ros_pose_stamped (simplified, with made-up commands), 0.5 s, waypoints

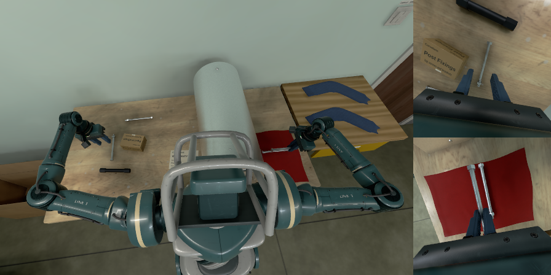R 310 -420 877, 1 26 -97, 100 -2 0, 8. L 447 494 894, 2 -15 -99, -4 99 -15, 40. Base. Camera -54 28 1728, 48 -5 -87, -11 -99 -1
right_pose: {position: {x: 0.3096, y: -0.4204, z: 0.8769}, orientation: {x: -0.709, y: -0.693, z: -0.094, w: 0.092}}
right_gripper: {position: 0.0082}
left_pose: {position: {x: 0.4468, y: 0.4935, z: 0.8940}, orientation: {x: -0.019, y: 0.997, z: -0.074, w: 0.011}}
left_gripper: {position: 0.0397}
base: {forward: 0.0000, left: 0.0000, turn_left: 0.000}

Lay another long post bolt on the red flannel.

right_pose: {position: {x: 0.3086, y: -0.4212, z: 0.8203}, orientation: {x: -0.709, y: -0.693, z: -0.092, w: 0.091}}
right_gripper: {position: 0.0000}
left_pose: {position: {x: 0.4739, y: 0.4849, z: 0.8294}, orientation: {x: -0.007, y: 0.997, z: -0.075, w: 0.009}}
left_gripper: {position: 0.0274}
